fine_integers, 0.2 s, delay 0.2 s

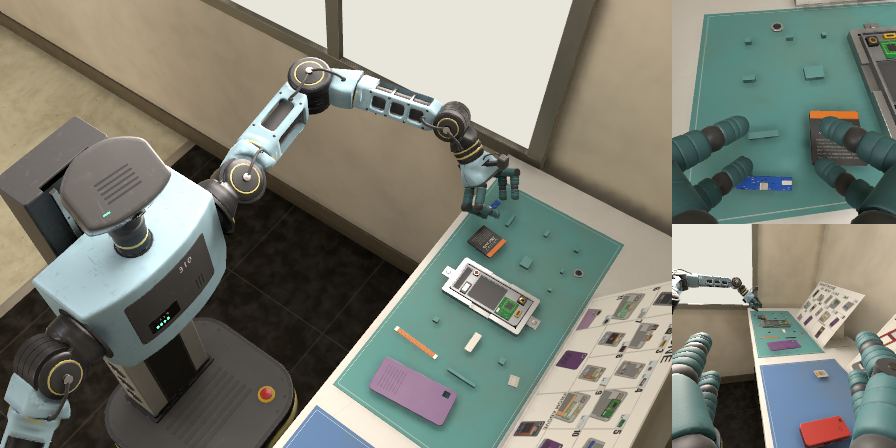R 391 -335 289, 27 96 -7, 96 -26 10, 112, tips 19 -66 131, 19 66 131, -19 66 131, -19 -66 131. L 491 582 54, 70 -10 -70, -13 -99 0, 49, tips 19 32 116, 19 -32 116, -19 -33 116, -19 33 116. Base. Camera 763 -325 1290, -36 45 -82, 80 59 -3
39120,-33500,28895,-14288,-11971,-14368,11170,1858,-6584,13116,1857,6569,13122,-1857,6569,13122,-1857,-6568,13122,49116,58185,5402,28438,-1901,11850,4863,1857,3237,11616,1857,-3247,11599,-1857,-3253,11592,-1857,3266,11606,0,0,0

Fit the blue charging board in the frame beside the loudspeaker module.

39132,-33498,28889,-14293,-11976,-14378,11170,1858,-6583,13116,1857,6567,13123,-1857,6567,13123,-1857,-6567,13122,47399,60398,4363,28094,-2025,12421,4890,1857,3250,11620,1857,-3267,11605,-1857,-3319,11598,-1857,3242,11600,-7,2,1
